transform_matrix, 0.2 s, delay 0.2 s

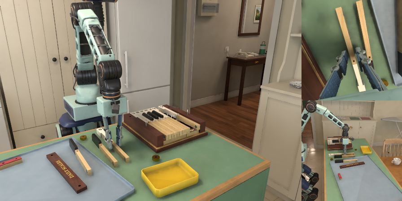R 512 -66 33, -1 0 -100, 0 -100 0, 25. Base. Camera 1254 -379 472, -79 52 -32, 55 84 0
matrix: 1.000 -0.001 -0.010 0.512 -0.001 -1.000 0.001 -0.066 -0.010 -0.001 -1.000 0.033; gripper: 0.025
base: 0.000 0.000 0.000

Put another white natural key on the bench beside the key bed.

matrix: 0.964 0.264 -0.008 0.498 0.264 -0.964 -0.001 -0.033 -0.008 -0.001 -1.000 0.106; gripper: 0.058
